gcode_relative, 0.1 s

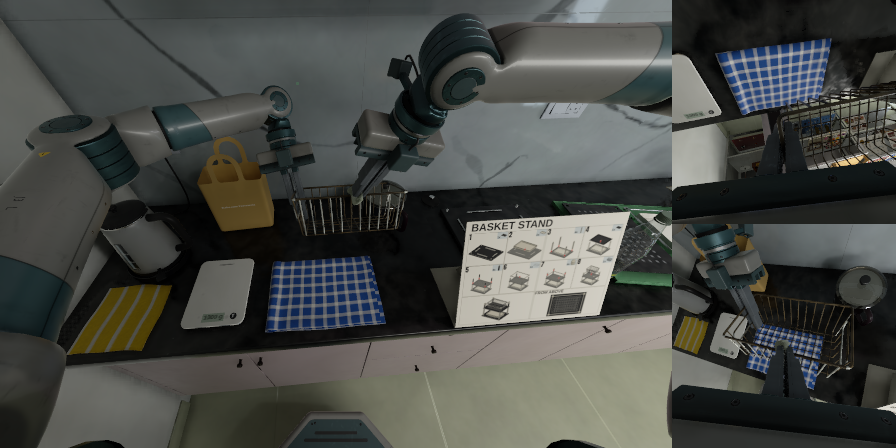R 525 -52 1227, 30 32 -90, 19 -94 -28, 3. L 576 84 1105, -53 -22 -82, 16 -98 15, 5. Base. Head 0 46. Camera 137 -3 1530, 69 0 -72, 0 -100 0

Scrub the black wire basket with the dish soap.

T1 G91 G1 X-1.6 Y18.1 Z-0.2 A0.0 B0.0 C0.0 S0.0
T2 G91 G1 X0.1 Y0.8 Z-0.1 A0.0 B0.0 C0.0 S0.0
